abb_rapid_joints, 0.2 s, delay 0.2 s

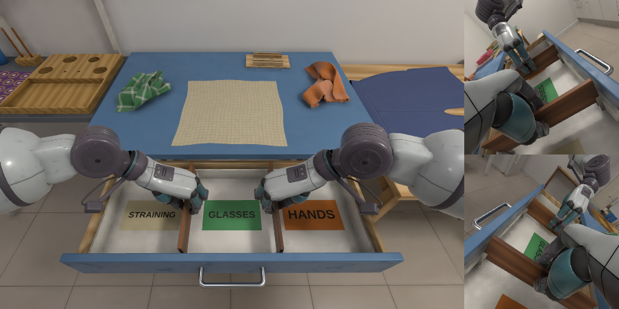R joints 89 64 -78 131 84 -47 -33, 503 -109 74, 10 7 -99, 0 100 7, 2, tips 20 46 153, 33 68 154, 8 69 154. L joints 96 65 -87 128 90 -42 -35, 505 114 65, 5 -10 -99, -4 99 -10, 2, tips 21 -48 153, 34 -70 154, 10 -71 154. Torso joints 380. Base. Head 0 50. Camera 231 0 599, 64 0 -77, 0 -100 0
T_ROB_R: MoveAbsJ [89.1,64.2,-78.1,130.5,84.0,-46.9,-32.7], vmax, fine, tool0;
T_ROB_R: g_MoveTo 2.0;
T_ROB_R: Set_thumb [20.2,46.1,153.0];
T_ROB_R: Set_index [33.2,68.3,154.4];
T_ROB_R: Set_middle [7.9,68.8,154.3];
T_ROB_L: MoveAbsJ [95.8,65.1,-87.0,128.3,90.0,-41.8,-34.9], vmax, fine, tool0;
T_ROB_L: g_MoveTo 2.2;
T_ROB_L: Set_thumb [21.2,-48.0,153.1];
T_ROB_L: Set_index [33.9,-69.9,153.6];
T_ROB_L: Set_middle [9.7,-71.2,153.9];
Set_torso [380.3];
Set_base [0.0,0.0,0.0];
Set_head [0.0,50.1];

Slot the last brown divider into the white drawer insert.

T_ROB_R: MoveAbsJ [87.6,63.5,-78.8,129.0,83.8,-46.2,-33.8], vmax, fine, tool0;
T_ROB_R: g_MoveTo 0.0;
T_ROB_R: Set_thumb [24.4,70.7,143.2];
T_ROB_R: Set_index [30.7,55.6,149.3];
T_ROB_R: Set_middle [7.4,56.9,148.4];
T_ROB_L: MoveAbsJ [94.7,64.0,-87.9,127.5,86.6,-42.1,-33.2], vmax, fine, tool0;
T_ROB_L: g_MoveTo 0.0;
T_ROB_L: Set_thumb [23.9,-71.0,144.6];
T_ROB_L: Set_index [31.3,-58.8,149.4];
T_ROB_L: Set_middle [8.1,-60.6,148.9];
Set_base [0.1,0.0,0.0];
Set_head [0.0,50.0];
